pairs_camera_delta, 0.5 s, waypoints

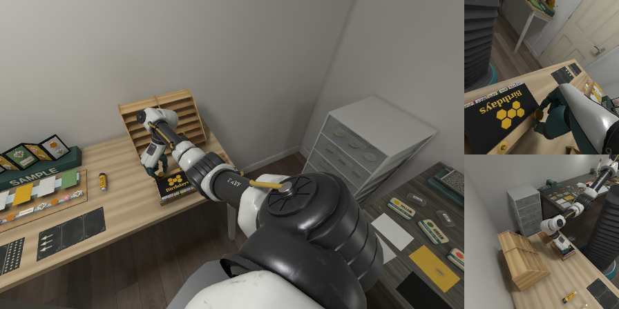R -285 76 778, 1 67 74, -59 60 -54, 12, tips 15 27 124, 15 65 126, 7 44 74, -10 40 66, -22 39 59. Base. Head -55 48. Camera 710, 0 -67 -74

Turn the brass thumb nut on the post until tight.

position x=+0 y=+0 z=+1 rotation rx=+0.2 ry=+32.5 rz=+35.7 grip=-12 thumb thumb_x=+3 thumb_y=+18 thumb_z=-6 index index_x=+3 index_y=-19 index_z=-7 middle middle_x=+0 middle_y=+0 middle_z=-4 ring ring_x=+0 ring_y=+0 ring_z=-4 little little_x=+1 little_y=+0 little_z=-3 | base forward=+0 left=+0 turn_left=+0.0
